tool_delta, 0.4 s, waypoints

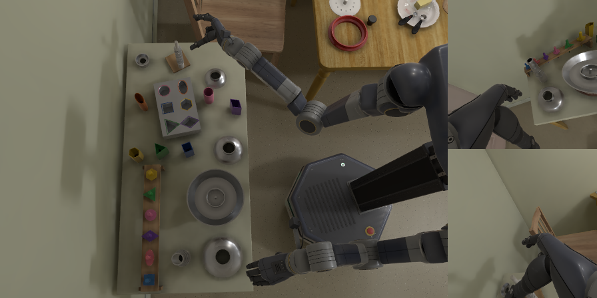R -91 1217 740, -89 44 10, 11 0 99, 96, tips 15 -12 123, 24 105 124, 6 106 125, -10 40 66, -22 39 59. L 143 1225 -40, 0 100 0, 95 0 31, 96, tips 15 12 123, 21 -106 124, 4 -106 125, -13 -107 122, -28 -104 102. Base. Camera 1499, 1 97 25, 100 -1 0

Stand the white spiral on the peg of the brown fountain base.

R411500543t500500500i499500500m500500500r500500500l500500500 L500500599
